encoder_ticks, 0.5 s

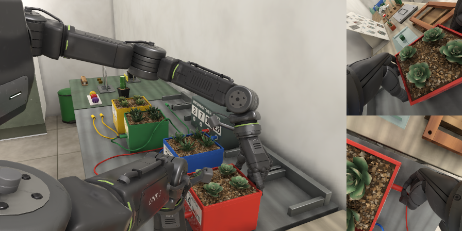R joints 75 24 -107 95 75 -49 158, 463 37 857, -3 83 -56, 13 -55 -82, 0, tips 13 32 90, 15 47 93, 6 38 52, -8 36 47, -18 35 43. L joints 73 26 -87 59 101 -54 -35, 616 106 905, -13 5 -99, -48 87 10, 45, tips 4 -2 101, 10 -82 101, 5 -36 63, -8 -34 55, -18 -33 50. Torso joints 774. Base. Camera 492 -432 1300, -8 92 -38, 100 9 1
2901,2321,831,3129,2900,1485,3851,0,13,32,90,15,47,93,6,38,52,-8,36,47,-18,35,43,2882,2347,1062,2718,3197,1430,1651,45,4,-2,101,10,-82,101,5,-36,63,-8,-34,55,-18,-33,50,774,0,0,2048

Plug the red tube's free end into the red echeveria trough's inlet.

2891,2361,816,3176,2808,1547,3850,0,19,58,69,23,19,67,6,38,52,-9,35,47,-18,35,43,2879,2346,1063,2723,3197,1428,1636,44,24,2,100,18,-75,103,5,-37,62,-8,-34,55,-17,-33,50,773,0,0,2048
